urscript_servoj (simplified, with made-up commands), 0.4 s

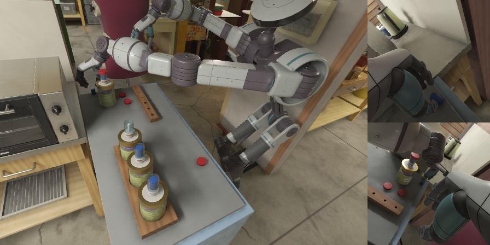R joints 134 79 -86 118 -95 70 -155, 660 -382 257, 1 -1 -100, 96 26 0, 47, tips 22 24 153, 34 91 155, 9 92 155. L joints 119 -14 -94 36 63 -62 54, 963 -281 80, 1 0 -100, -100 7 -1, 36, tips 21 -30 153, 34 -86 155, 9 -86 154. Torso joints 395. Camera 783 772 673, -27 -71 -64, -96 27 11
right: servoj([2.3339, 1.3854, -1.5055, 2.0511, -1.6668, 1.2202, -2.7061])
right: rq_move(154)
right: set_thumb([0.022, 0.024, 0.153])
right: set_index([0.034, 0.091, 0.155])
right: set_middle([0.009, 0.092, 0.155])
left: servoj([2.0816, -0.2427, -1.6470, 0.6298, 1.1012, -1.0873, 0.9490])
left: rq_move(178)
left: set_thumb([0.021, -0.030, 0.153])
left: set_index([0.034, -0.086, 0.155])
left: set_middle([0.009, -0.086, 0.154])
set_torso([0.395])

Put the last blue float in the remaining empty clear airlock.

left: servoj([2.0513, -0.2426, -1.6520, 0.6291, 1.0765, -1.0683, 0.9619])
left: rq_move(209)
left: set_thumb([0.021, -0.037, 0.153])
left: set_index([0.034, -0.077, 0.155])
left: set_middle([0.009, -0.080, 0.154])
